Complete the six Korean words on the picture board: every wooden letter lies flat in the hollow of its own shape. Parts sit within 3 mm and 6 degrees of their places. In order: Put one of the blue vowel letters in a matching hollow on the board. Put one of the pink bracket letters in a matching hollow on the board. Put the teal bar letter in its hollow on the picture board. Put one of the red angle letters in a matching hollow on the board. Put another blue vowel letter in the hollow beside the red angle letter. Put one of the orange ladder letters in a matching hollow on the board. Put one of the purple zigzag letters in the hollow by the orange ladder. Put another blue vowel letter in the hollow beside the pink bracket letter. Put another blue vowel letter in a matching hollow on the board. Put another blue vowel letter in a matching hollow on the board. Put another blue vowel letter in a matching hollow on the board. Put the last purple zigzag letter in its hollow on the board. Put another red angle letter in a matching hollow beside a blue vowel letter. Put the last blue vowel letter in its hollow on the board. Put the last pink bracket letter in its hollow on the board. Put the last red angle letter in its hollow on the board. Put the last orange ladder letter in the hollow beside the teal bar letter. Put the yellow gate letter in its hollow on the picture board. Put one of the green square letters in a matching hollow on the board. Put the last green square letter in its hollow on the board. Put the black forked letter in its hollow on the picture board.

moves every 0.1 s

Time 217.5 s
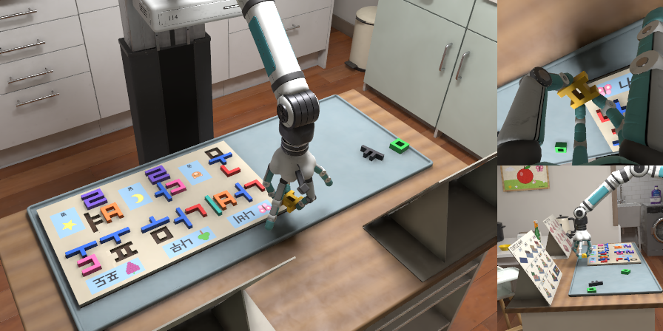C540 R527706465500600500431500572041t500470647i608465634m516522647r484523647l397466637e488586540

R474498492500502500500
R460498488500503500500
R449499485500503500500
R441499482500504500500
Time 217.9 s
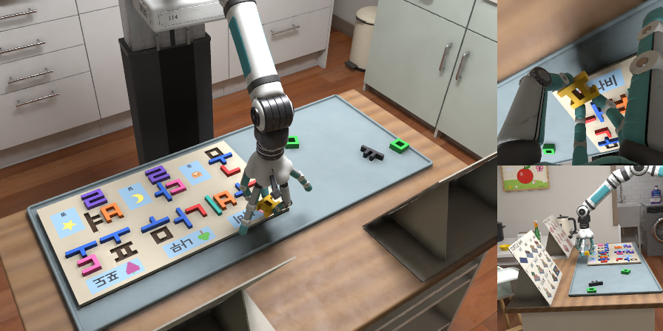C540 R514706461500600500433500574041t500470647i608465634m516522647r484523647l397466637e480584538

R436499481500504500500
R434499480500504500500
R435499480500504500500
R435499480500504500500
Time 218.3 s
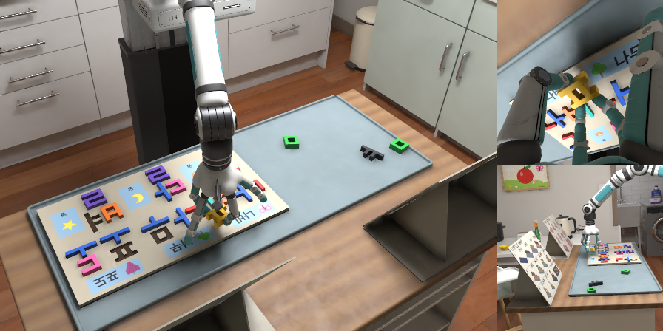C540 R483706451500600500438500579041t500470647i608465634m516522647r484523647l397466637e466584533

R435500480500504500500
R435500480499504500500
R436500480499504501500
R440503482500503501500
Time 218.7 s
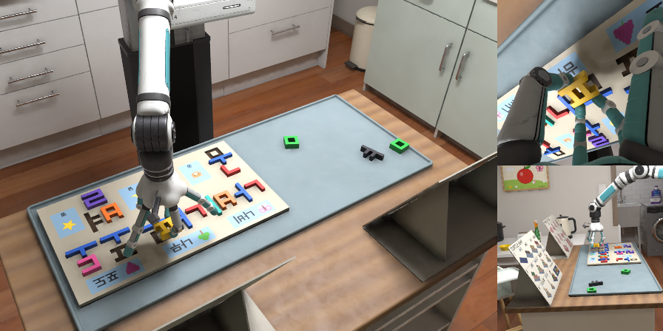C540 R454706443500600500443500582041t500470647i608465634m516522647r484523647l397466637e452590530

R447506484500503500500
R458509488
R470511492499501501500
R483511496
